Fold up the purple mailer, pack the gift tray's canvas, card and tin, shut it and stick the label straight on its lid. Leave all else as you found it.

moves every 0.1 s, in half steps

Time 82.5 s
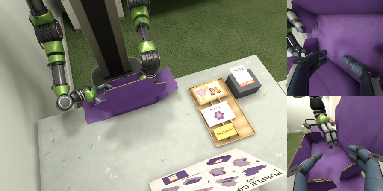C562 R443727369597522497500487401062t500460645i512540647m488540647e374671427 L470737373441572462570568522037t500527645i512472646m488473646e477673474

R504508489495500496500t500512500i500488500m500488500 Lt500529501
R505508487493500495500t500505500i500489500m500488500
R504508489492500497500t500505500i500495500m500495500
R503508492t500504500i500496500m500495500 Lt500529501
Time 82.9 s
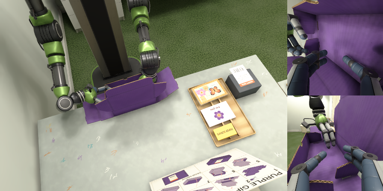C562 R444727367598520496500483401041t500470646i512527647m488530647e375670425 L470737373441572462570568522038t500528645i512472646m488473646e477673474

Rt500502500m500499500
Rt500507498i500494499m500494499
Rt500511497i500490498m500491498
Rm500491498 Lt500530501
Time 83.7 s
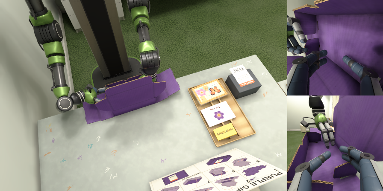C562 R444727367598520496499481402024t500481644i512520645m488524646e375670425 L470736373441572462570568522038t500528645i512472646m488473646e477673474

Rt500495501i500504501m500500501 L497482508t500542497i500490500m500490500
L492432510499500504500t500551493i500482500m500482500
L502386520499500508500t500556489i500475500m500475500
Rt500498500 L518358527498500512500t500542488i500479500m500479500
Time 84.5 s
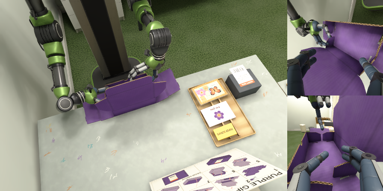C562 R444727366598520496500481402032t500475645i512524646m488525647e375670425 L480708381435564460562576520105t500566644i512444647m488444647e477674479

L648488568495504520500t500491502
L654500568495504520500
L654506568495502520500
L653510570495502520500
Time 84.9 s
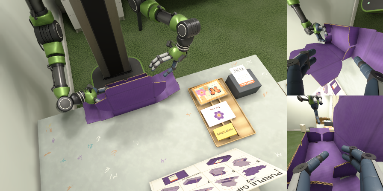C562 R444727366598520496500481402032t500475645i512524646m488525646e375670425 L505707392427555460553583517096t500558646i512444647m488444647e481673476

L635534564494502523500
L607566552491502531500
L548584532488502540500
L488580511487500544500
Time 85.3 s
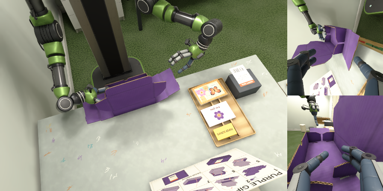C562 R444727366598521496500481402032t500475645i512524646m488525646e375670425 L523715400418540459538592512096t500557646i512444647m488444647e492671471

L426548489486500542500
L382508474489500532500
L372482466491500525500
L386476469493500521500
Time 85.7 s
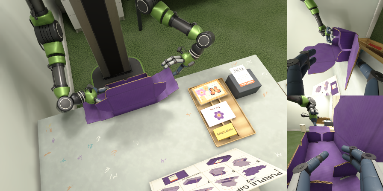C562 R444727366598521496500481402033t500475645i512524646m488525646e375670425 L509719397412519457518598505096t500557646i512444647m488444647e488672473

L414488474493500525500
L439502481490500535500
L460514488487500544500
L477522494483498549500
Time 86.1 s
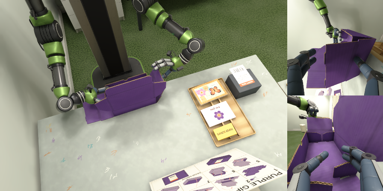C562 R444727366598521496500482402033t500475645i512524646m488525646e375670425 L496718394410501457501600500096t500557646i512444647m488444647e486673473

L488518498486498540500
L494512500
hold
hold
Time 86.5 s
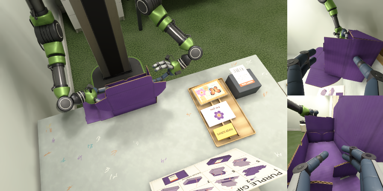C562 R444727366598521496500481402033t500475645i512524646m488525646e375670425 L495720393412483456484598494095t500556646i512444647m488444647e490671470

hold
Lt500501499
Lt500499499i500501500m500502500
L498504499499500504500t500496500i500505500m500505500
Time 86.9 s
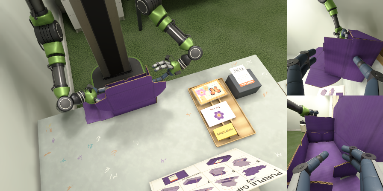C562 R444727366598521496500482402033t500475645i512524646m488525646e375670425 L495720393412483456484598494095t500556645i512444647m488444647e490671470

L501508498497502509500t500494500
L501510498496502511500t500493501i500505500m500505500
L499508497t500494500i500505500m500505500
L496508499t500494500i500505500m500505500
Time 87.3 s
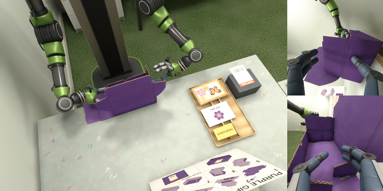C562 R444727366598521496500481402033t500475645i512524646m488525646e375670425 L496721393412478457479598493083t500550645i512450647m488450646e494670467

L496506499t500495500i500505500m500505500
L494506498t500494500i500505500m500505500
L494506498501500498500t500494500i500505500m500505500
L488504498506498483500t500495500i500505500m500505500
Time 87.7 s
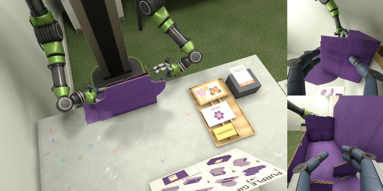C562 R444727366598521496500481402033t500475645i512524646m488525646e375670425 L495722393412478457479597493071t500544645i512455647m488456646e494670466

L480500495514496460500t500495500i500505500m500505500
L472496495521494440500t500495500i500505500m500505500
L463494491526492418500t500495500i500505500m500505500
L457496489530490400500t500495500i500505500m500505500
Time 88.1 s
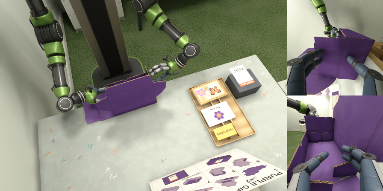C562 R444727366598521496500481402032t500475645i512524646m488524646e375670425 L492723392411508455508600503060t500538645i512460647m488461646e483673475

L460500488530490396500t500495500i500505500m500505500
L463504489526490401500t500496501m500505500
L472508490520492412500t500496501m500505500
L477512492517494421500t500499500i500505500m500505500
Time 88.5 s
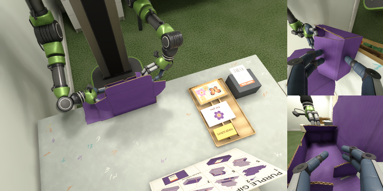C562 R444727366598520496500482402033t500475645i512524646m488525646e375670425 L486725391433561457559579519051t500533645i512462647m488467647e473674487

L480518495516498425500t500501500i500505500m500505500
L480524495516504423500t500502500i500505500m500505500
L484528497517508427500i500505500m500505500
L488530498515510433500i500499500m500505500
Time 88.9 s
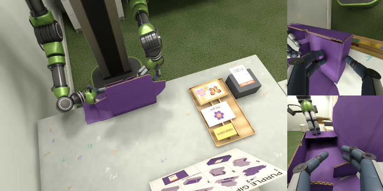C562 R444727366598521496500482402033t500475645i512524646m488525646e375670425 L484729390465586464586545525048t500534645i512465647m488472647e474674490

L494532500513506445500i500499500m500505500
L497532501511504455500t500494499i500504499m500504499
L500530500512500466500
L502528501512496472500
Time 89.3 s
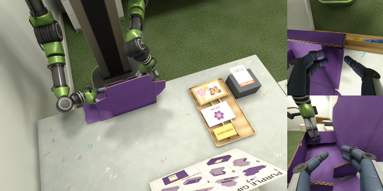C562 R444727366598521496500482402033t500475645i512524646m488525646e375670425 L484734390489595471595518524041t500530645i512468646m488475646e475674488

L504522499511496481500
L506518502508496488500t500497500i500504500m500504500
L508512503506498496500t500497500
L509508503503500503500t500497500
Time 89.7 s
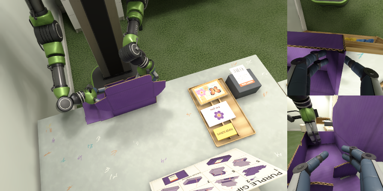C562 R444727366598521496500482402033t500475645i512524646m488525646e375670425 L485737390499597476596508527035t500526645i512471646m488477645e475674484

L509506503502502507500t500497500i500503500m500504500
L509504503501502509500t500497500i500503500m500504500
L511506504499500508500t500497500i500504500m500505500
L515506505499500508500t500496499i500504499m500506499
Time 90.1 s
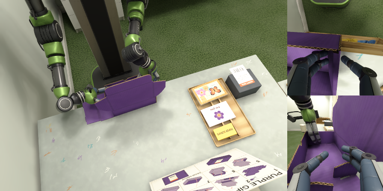C562 R444727366598521496500482402033t500475645i512524646m488525646e375670425 L486738390494597476596512526030t500523644i512474646m488478646e475674485

L515506505t500495499i500505499m500508499
Lt500495498i500505499m500509498
Lt500495499i500506499m500510498
L505504504500500500500t500496499i500507499
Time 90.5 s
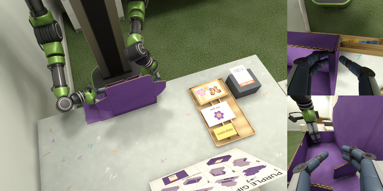C562 R444727366598520496500482402033t500475645i512524646m488525646e375670425 L487738390492597476596514525024t500518643i512475646m488478646e475674485

L507504505499502508500t500497499m500511497
L507502505497504520500t500496499i500508498m500512497
L509502505494506530500t500495499i500509498m500513497
L509502505493508533500t500494498i500510497m500514496
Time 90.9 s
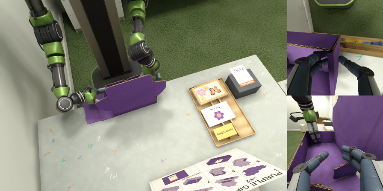C562 R444727366598520496500482402033t500475645i512524646m488525646e375670425 L487738390483595474595523523020t500515643i512477646m488480646e475674486

L509500505492508535500t500493498i500511497m500515496
R501506503 L509500503492506535500m500516495
L508498503493504527500t500493498i500512497m500517495
Lt500493497i500513496m500518494
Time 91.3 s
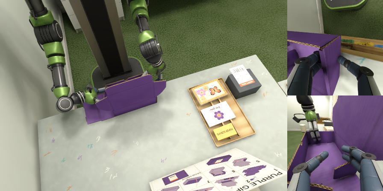C562 R444727366598521496500482402033t500475645i512524646m488525646e375670425 L488738391465589471589541519019t500514642i512477646m488479648e474674487

L503498503497502508500t500492497i500514495m500518493
Li500514495m500519492
hold
Lt500490497i500515495m500520492
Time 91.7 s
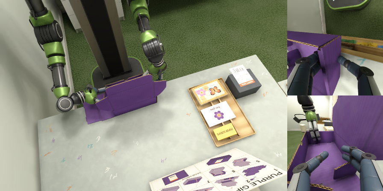C562 R444727366598521496500482402033t500475645i512524646m488525646e375670425 L488738391462588471588544517018t500514642i512477647m488480648e474674488

Lt500490496i500516494m500521491
hold
Lt500488496i500517494m500522491
hold
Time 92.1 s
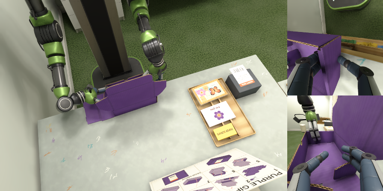C562 R444727366598521496500482402033t500475645i512524646m488525646e375670425 L488739391462588471588544518018t500514642i512478646m488480648e474674488

L502498501501500496500t500487495i500518493m500523490
L500498500503498486500
L497498501506494477500t500483493i500519493m500524489
L496500501507492468500
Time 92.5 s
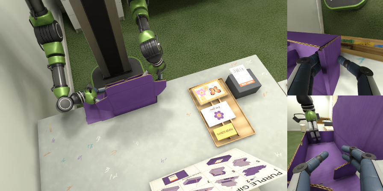C562 R444727366598521496500482402033t500475645i512524646m488525646e375670425 L488738391468591472591538519014t500513642i512481645m488484646e474674488

L496500501507492467500t500482492i500518493m500524490
L496502501508492465500t500481490i500518493m500524489
L496504499507494468500t500479489
L498504499505496479500
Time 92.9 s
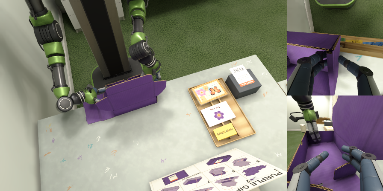C562 R444727366598521496500482402033t500475645i512524646m488525646e375670425 L488738391487596475595519524013t500514643i512483644m488485646e475674486

Lt500477488i500517494
hold
hold
hold
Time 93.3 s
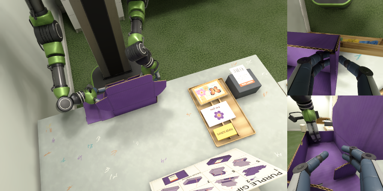C562 R444727366598521496500482402033t500475645i512524646m488525646e375670425 L488738391491597476596515525013t500515643i512484644m488486645e475674486

L504504501499502510500
L506504502495504520500
L508502503494506530500
L508502503493506533500
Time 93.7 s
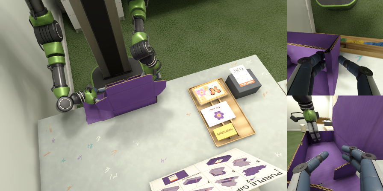C562 R444727366598521496500482402033t500475645i512524646m488525646e375670425 L488738391480594474594526522011t500513642i512485644m488486645e475674487

L508500503492506535500
L506500502491506533500
L504498501491506525500t500478488m500522490
L500498500495504513500i500513496
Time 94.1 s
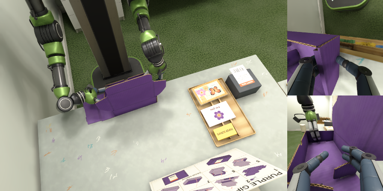C562 R444727366598521496500482402033t500475645i512524646m488525646e375670425 L489738391463588471589543518004t500510641i512488644m488489645e474674488

Lt500480490i500514495m500521490
L498498499
hold
hold
R518470508481490500500t500499500i500501500
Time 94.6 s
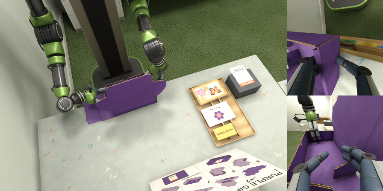C562 R444727366598521496500482402033t500475645i512524646m488525646e375670425 L489738391462588471588544517004t500510641i512488644m488489645e474674487

R542438514458480500500t500498500i500502500m500502500
R571418521427468502500t500497500i500503500m500503500
R590422527406460503500i500503500 Li500515493m500522489
R603440527392454505500
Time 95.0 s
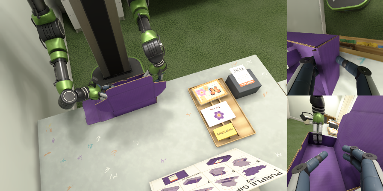C562 R453717369597523503514451414037t500472645i512527646m488527646e376672431 L488738391462588471588544517004t500509641i512487645m488489645e474674487

R608458523388450505500
R612474513385450507500
R616486508388452505500
R617496511396456506500
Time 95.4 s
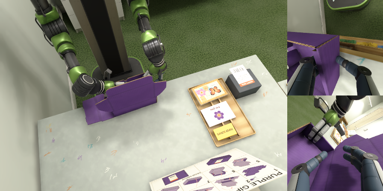C562 R471712372594532513534412467039t500472645i512528646m488528646e381671432 L488738391462588471588544517004t500509641i512487645m488489645e474674488

R617502515409462504500
R611510522437474504500
R597516525
R564514522487496500500
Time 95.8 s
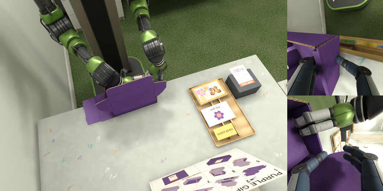C562 R490714374590540515539408511039t500472645i512528646m488528646e388670431 L489738391462588471588544517004t500509641i512487645m488489645e474674488

R533508514
hold
hold
hold
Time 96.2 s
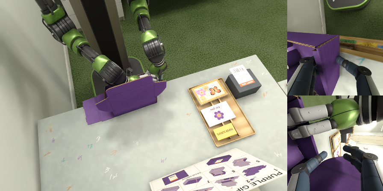C562 R494715376590540515538409513039t500472645i512528646m488528646e389669431 L489738391462588471588544517004t500509641i512487645m488489645e474674488

hold
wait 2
R496498501
hold
hold
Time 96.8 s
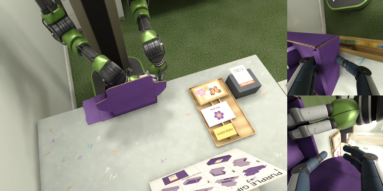C562 R494715376591540515538408512039t500472645i512528646m488528646e389670431 L489738391462588471588544517004t500509641i512487645m488489645e474674488

hold
hold
R499506502500498500500
R499512502
R499516502500496500500
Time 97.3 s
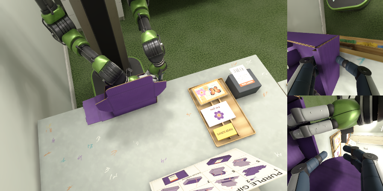C562 R494716376590540515538409513039t500472645i512528646m488528646e390669431 L489738391462588471588544517004t500509641i512487645m488489645e474674488

R497516501500498500500
R497514501 L497498501501498492500
R496514501 L496498501504496482500
R496514501t500499501 L496500501507494475500
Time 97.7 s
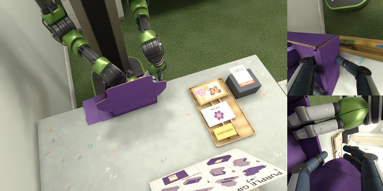C562 R494718376590540516538408513037t500473644i512528646m488528646e390669430 L489738391466589471590540518004t500509641i512488644m488489645e474674488

R496516501t500497501 L494500500508494471500m500523489
R497516501 L494500500506494470500
R497516501t500493502 L494500500506494470500
R497514501t500490502 L496500501506494470500
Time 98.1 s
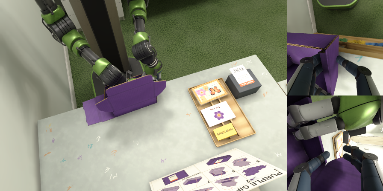C562 R493720376590540516538408513032t500479644i512528646m488528646e390669430 L488739391482595474594524523003t500510642i512489644m488491645e475674487

R499512502t500487503 L496502501508494471500
Rt500485503 Lt500478488i500513495
Rt500483503 L497502501504496489500
Rt500481503 L499502502501498496500
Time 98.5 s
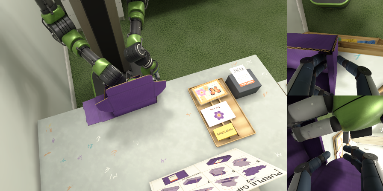C562 R493720376590540516538408513031t500480643i512528646m488528646e390669430 L488739391495597477596511526003t500511642i512489643m488491645e475674485

Rt500479504
Rt500477504
Rt500476503
R499512502t500475503
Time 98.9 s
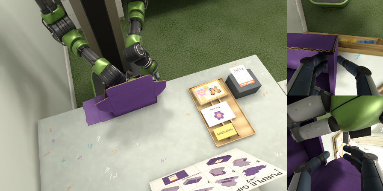C562 R493720376590540516538408513032t500478644i512528646m488528646e390669430 L488739391496597477596511526003t500511642i512489644m488491645e475674484

Rt500474503
Rt500473503
Rt500472502
Rt500471502
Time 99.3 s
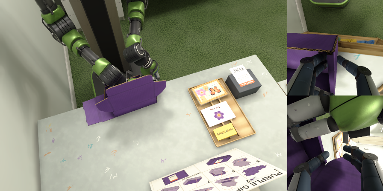C562 R493720376590540516538408513034t500477645i512528646m488528646e390669430 L488739391496597477596511526003t500510642i512489644m488491645e475674484

Rt500470502
Rt500470502
Rt500469501
Rt500462499i500506500m500506500 Lt500486493i500507498m500513494
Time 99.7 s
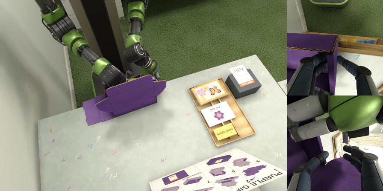C562 R493719376590540516538408513035t500475645i512528646m488528646e390669430 L488739391496597477596510526003t500510642i512489644m488491645e475674484

Rt500451496i500514500m500514500 Lt500498499i500501500m500503499
Rt500443492i500522500m500522500 Lt500501500i500499500m500499500
Rt500439489i500524500m500524500 Lt500503500i500498500m500498500
Ri500517500 Lt500503500i500497500m500497500
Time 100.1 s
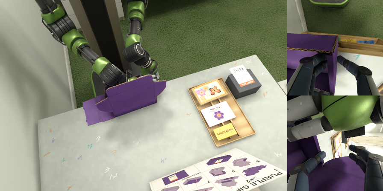C562 R494717376591539516537408513063t500467645i512547647m488547647e390669430 L488739391496597477596510526008t500513643i512487644m488489646e475674484

R494532500 Lt500507501i500493500m500491500
Rt500446489 Lt500513502i500486501m500483500
Lt500513503i500488502m500486501
hold
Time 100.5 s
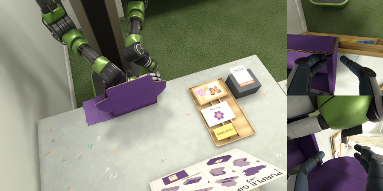C562 R494717376591539516537408513074t500464645i512556647m488556647e390669430 L488739391496597477596510526030t500523644i512476645m488476646e475674485

Lt500505501i500496501
hold
Lt500502500
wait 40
R486528497
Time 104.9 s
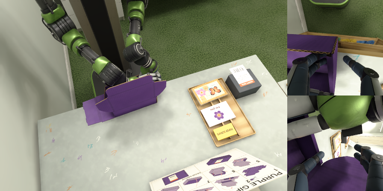C562 R494717376591539516537408513075t500464645i512556647m488556647e390669430 L488739391496597477596511526039t500529645i512473646m488473647e475674485

R472502495499498504500
R444480491499494502500 L501484496501500504500
R399468492498490499500 L503440497497502516500
R369454494498488493500t500489497 L501398498493502527500
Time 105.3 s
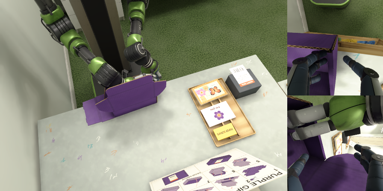C562 R487715375590540518538408513120t500418638i512556647m488556647e386671432 L488736390493597477596513526039t500529645i512473646m488473647e475674485

R345452501499486491500t500520507 L491372497489502538500
R334462503503488491500t500526509 L471384486487500544500
R331478498510488489500t500519505 L441426456485498550500
R332492490515490488500t500510502 L415470428485494554500
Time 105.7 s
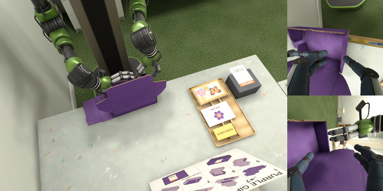C562 R461708375590535524533407515100t500439645i512556647m488556647e376673439 L484718388471591470590537524039t500529645i512473646m488473647e475674485

R331500486517492487500 L397498411487492557500
R333508488515494486500 L398520416488492553500
R335520500513498488500 L417554433491494544500
R342540517507504486500 L442584459494494530500
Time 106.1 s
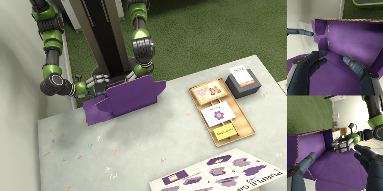C562 R434709372592526530525404507096t500443646i512556647m488556647e371673442 L467719374447576463574563524039t500529645i512473646m488473647e476673476

R350564535503512486500 L469600481
R365582542498518487500 L486596493497498508500
R382596540496518488500 L496580499
R406598527496514492500 L499558502
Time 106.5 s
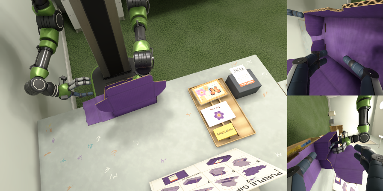C562 R411720378596519523518402505096t500443646i512556647m488556647e369674450 L463734371442572461569569524039t500529645i512473646m488473647e476673474

R433598504 L501534503
R460582480
R487556451
R504528440 Lt500508502
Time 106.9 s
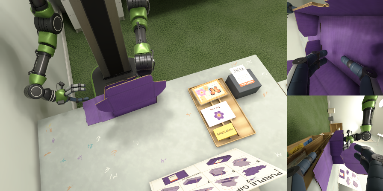C562 R402734376597517520516401505096t500443646i512556647m488556647e368673443 L464738371442572461569569524033t500523644i512473646m488473647e476673473

R508510454 Lt500509503
R506502477 Lt500511503
Lt500512503
Lt500514503
